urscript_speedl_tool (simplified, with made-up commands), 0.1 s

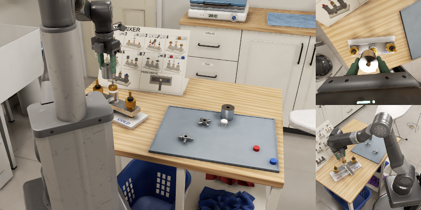R -200 537 1197, 0 100 0, 80 0 -59, 51. Base. Camera 737, 0 51 86, 100 0 0

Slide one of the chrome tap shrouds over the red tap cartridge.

speedl(in_tool([-0.002, -0.187, 0.045, 0.00, 0.00, 0.00]), a=5)
rq_move(161)
set_base([0.000, 0.000, 0.00])
